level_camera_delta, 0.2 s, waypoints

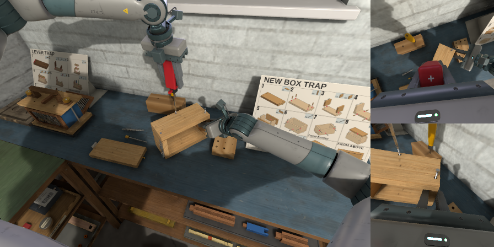R 55 569 573, -43 59 68, 85 0 53, 19. L -55 356 568, 11 97 21, 89 0 -45, 42. Base. Camera 636, -3 70 71, 100 4 0

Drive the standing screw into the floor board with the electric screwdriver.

R500500500500500500481 L501514500500500500491 B500500500
